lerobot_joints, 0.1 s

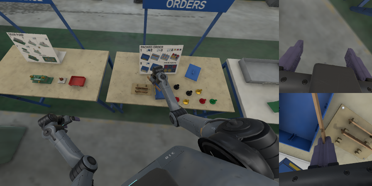R joints 12 3 14 81 -2 -93 -19, 495 -359 121, 0 0 -100, -11 99 0, 3. L joints 21 7 21 71 -14 -93 -8, 527 418 135, 0 0 -100, 0 -100 0, 94. Torso joints 638. Base. Camera 208 -28 925, 31 -18 -93, -51 -86 0
{"right_j1.pos": 12.5, "right_j2.pos": 3.0, "right_j3.pos": 14.2, "right_j4.pos": 80.9, "right_j5.pos": -2.3, "right_j6.pos": -93.5, "right_j7.pos": -18.6, "right_grip.pos": 3, "left_j1.pos": 20.8, "left_j2.pos": 7.4, "left_j3.pos": 20.6, "left_j4.pos": 70.6, "left_j5.pos": -13.5, "left_j6.pos": -92.8, "left_j7.pos": -8.3, "left_grip.pos": 100, "t1.pos": 638.1, "forward.pos": 0.0, "left.pos": 0.0, "turn_left.pos": 0.0}

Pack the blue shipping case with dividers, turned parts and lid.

{"right_j1.pos": 9.7, "right_j2.pos": 3.2, "right_j3.pos": 16.4, "right_j4.pos": 84.2, "right_j5.pos": 3.1, "right_j6.pos": -94.5, "right_j7.pos": -12.3, "right_grip.pos": 0, "left_j1.pos": 20.8, "left_j2.pos": 7.4, "left_j3.pos": 20.6, "left_j4.pos": 70.6, "left_j5.pos": -13.5, "left_j6.pos": -92.7, "left_j7.pos": -8.3, "left_grip.pos": 100, "t1.pos": 638.1, "forward.pos": 0.0, "left.pos": 0.0, "turn_left.pos": 0.0}
